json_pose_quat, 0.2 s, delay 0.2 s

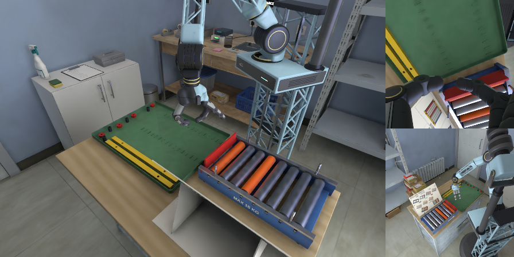R 580 236 184, -2 0 -100, -100 -2 2, 22, tips 0 -23 158, 30 124 157, 0 22 160, -30 124 157. Base. Camera 860 930 715, -30 -74 -60, -93 38 0
{"arm": {"position": [0.580, 0.236, 0.184], "rotation": [0.006, 0.713, -0.701, -0.007], "gripper": 0.022, "thumb": [0.000, -0.023, 0.158], "index": [0.030, 0.124, 0.157], "middle": [0.000, 0.022, 0.160], "ring": [-0.030, 0.124, 0.157]}, "base": [0.000, 0.000, 0.000]}

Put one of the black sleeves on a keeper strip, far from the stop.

{"arm": {"position": [0.683, 0.162, 0.184], "rotation": [0.002, 0.658, -0.753, -0.004], "ring": [-0.030, 0.125, 0.158]}}
